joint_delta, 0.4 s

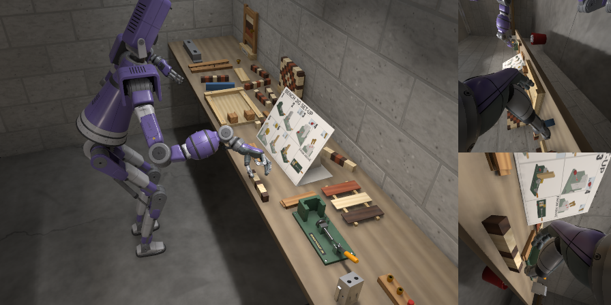R joints 27 51 12 101 5 -65 -12, 480 -605 903, -2 -80 -60, 100 -2 0, 49, tips 15 15 124, 24 79 125, 6 79 125, -10 40 66. L joints -3 33 52 124 100 -80 -116, 349 370 922, 78 0 -62, 0 100 0, 96, tips 15 12 123, 21 -106 124, 4 -106 125, -13 -107 122. Torso joints 404. Base. Camera -61 -1785 1966, 26 76 -59, 95 -32 0

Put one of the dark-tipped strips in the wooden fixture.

R502493494490489509504501t500500500i500500500m500500500r500500500 B500500500
